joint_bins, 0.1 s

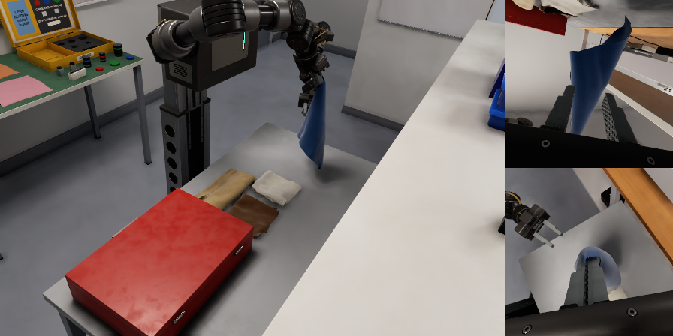R joints 120 19 -102 110 -44 13 117, 494 33 401, 15 55 -82, 97 -25 1, 2. L joints 45 68 -102 121 26 14 47, 412 196 171, 48 -87 -9, 88 48 0, 36. Torso joints 795. Base. Camera 1027 -1113 941, -45 66 -60, 80 60 7

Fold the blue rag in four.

124 133 130 131 133 124 124 1 127 128 128 130 129 125 127 84 128 128 128 128
